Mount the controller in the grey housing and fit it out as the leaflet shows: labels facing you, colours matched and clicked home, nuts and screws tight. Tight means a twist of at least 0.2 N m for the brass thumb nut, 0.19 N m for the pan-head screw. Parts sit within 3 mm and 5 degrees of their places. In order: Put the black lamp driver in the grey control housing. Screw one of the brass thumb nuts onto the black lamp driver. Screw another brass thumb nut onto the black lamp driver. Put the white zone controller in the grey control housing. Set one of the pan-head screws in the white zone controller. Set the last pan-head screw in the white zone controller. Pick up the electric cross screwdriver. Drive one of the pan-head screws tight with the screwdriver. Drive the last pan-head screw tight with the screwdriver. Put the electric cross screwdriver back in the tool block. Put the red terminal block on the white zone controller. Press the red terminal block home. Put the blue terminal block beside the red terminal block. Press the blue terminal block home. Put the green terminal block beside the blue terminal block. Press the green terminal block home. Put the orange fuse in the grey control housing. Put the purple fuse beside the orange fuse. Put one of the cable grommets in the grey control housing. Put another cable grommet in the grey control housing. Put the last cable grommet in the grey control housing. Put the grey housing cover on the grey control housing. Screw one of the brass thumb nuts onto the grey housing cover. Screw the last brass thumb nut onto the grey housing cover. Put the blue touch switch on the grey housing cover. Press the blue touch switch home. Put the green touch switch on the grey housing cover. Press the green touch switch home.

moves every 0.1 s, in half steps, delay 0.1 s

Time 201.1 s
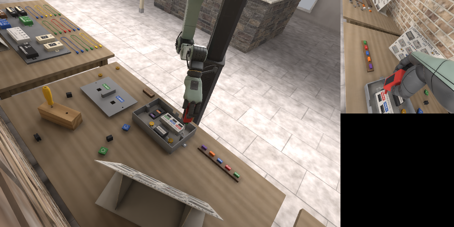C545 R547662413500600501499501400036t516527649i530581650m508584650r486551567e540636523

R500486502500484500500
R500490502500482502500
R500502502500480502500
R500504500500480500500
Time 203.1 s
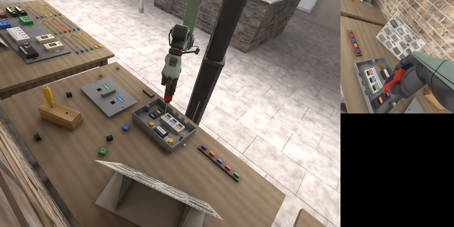C545 R521654438500600501479501402036t518527649i531581650m509583650r486551567e542636543

R496510503500502502500
hold
hold
hold
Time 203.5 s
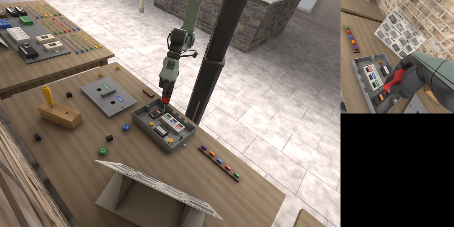C545 R520658440499600502477501403036t518527649i531581650m509583650r486551567e543635545

Rt503533490m499485494
hold
hold
R500500500
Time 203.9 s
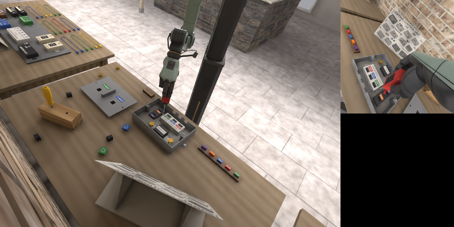C545 R520658440499600502477501403036t517527648i531581650m509583650r486551567e543635545

R500504500
R498506500
R498508500
R500508500
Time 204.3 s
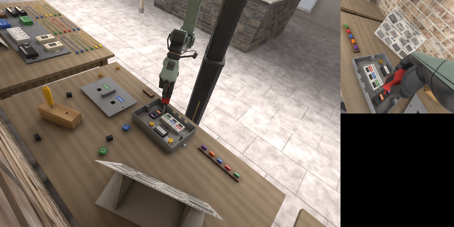C545 R519659440499600502477502403036t517527648i531581650m509583650r486551567e543635546

R500506500
R500504502
R500498500
R500498500
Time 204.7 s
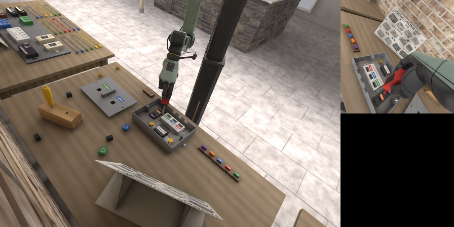C545 R519661440499600501477501403036t517527648i531581650m509583650r486551567e543635546

hold
hold
hold
hold
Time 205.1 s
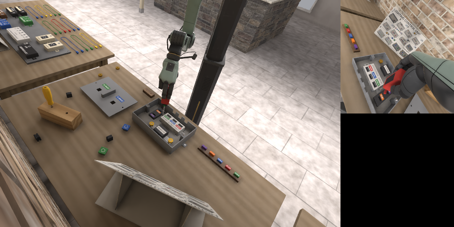C545 R519661439499600502477501403036t517527648i531581650m509583650r486551567e543635546

hold
R500502500
R500508502
R500512502
R500514502
Rt506533490i498484495
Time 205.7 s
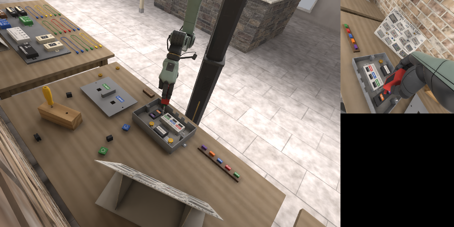C545 R519661440499600501477501403035t516528648i531581650m509583650r486551567e543635546

R498514500
R498516500
hold
hold
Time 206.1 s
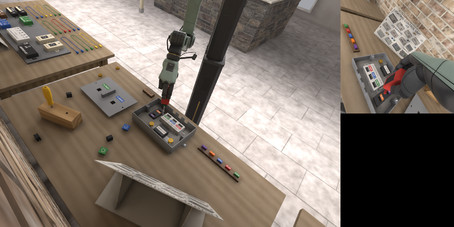C545 R519661439499600501477501403035t517528648i531581650m509583650r486551567e543635546

hold
hold
R500516502
hold
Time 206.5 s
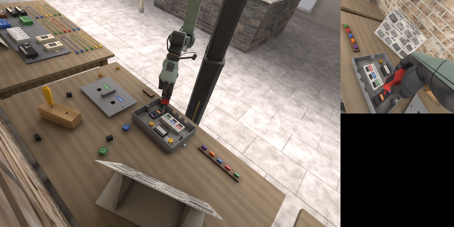C545 R519661439499600501477501403035t517528648i531581650m509583650r486551567e543635546

hold
hold
hold
hold
